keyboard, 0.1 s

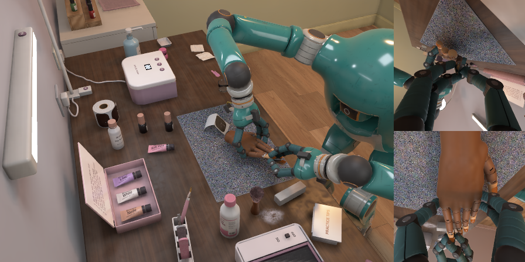R 125 771 781, 19 96 -20, 71 0 71, 69, tips 0 -44 145, 12 41 146, -12 44 146. L 173 737 696, -62 45 64, -56 30 -77, 3, tips 0 12 145, 12 -14 147, -12 -2 144. Camera 818, -4 67 74, 100 5 0

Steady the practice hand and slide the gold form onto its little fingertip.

R> x15 L> a1 r1 k1 l2 x3
